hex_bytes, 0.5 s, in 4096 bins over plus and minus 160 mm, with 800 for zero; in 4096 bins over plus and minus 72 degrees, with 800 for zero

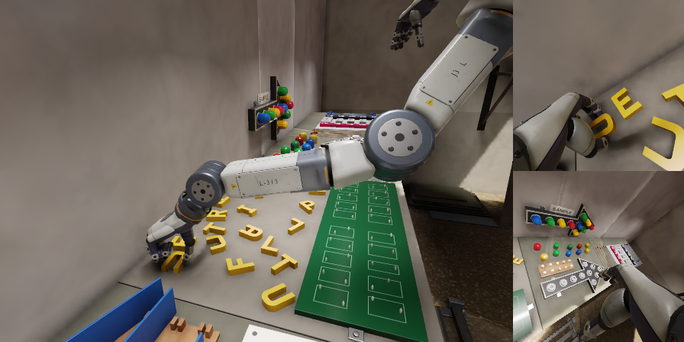R 487 -48 1015, 0 100 0, -25 0 97, 96, tips 15 -12 123, 21 106 124, 4 106 125, -13 107 122, -28 104 102. L -191 397 531, 0 100 0, 97 0 -22, 34, tips 15 -23 124, 23 -72 125, 6 -72 125, -10 -40 63, -21 -39 57. Base. Camera 413, -1 34 94, 100 3 0

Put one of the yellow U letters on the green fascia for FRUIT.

80080080080080080000080080080080080080080080080080080080080080080083282D6C57FF7FF81DCCB8027F37F68038127FB8018127F88027FC7C97FF7F57CF800800800
